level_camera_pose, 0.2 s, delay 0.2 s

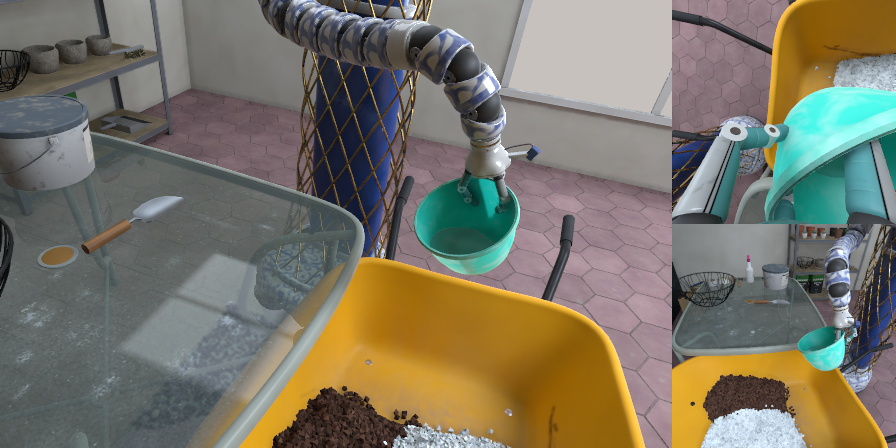R 387 532 902, 35 93 11, -63 32 -71, 29, tips 0 -1 137, 28 18 145, -28 18 145. Camera 1474, 4 57 82, 100 -7 0
R597633475535593511437532429029t500500500i500500500m500500500

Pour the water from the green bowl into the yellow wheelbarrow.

R597641475534594509437530428039t500513489i505492499m495493500
